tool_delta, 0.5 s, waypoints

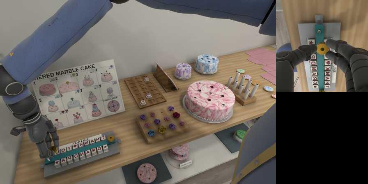R -383 620 400, 1 100 0, -26 0 97, 19, tips 0 -23 176, 15 17 177, -15 19 178. Camera 1563, -2 64 77, 100 3 0

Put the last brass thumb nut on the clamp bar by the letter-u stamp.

R531489515500501498485t500513495i500491497m500489496
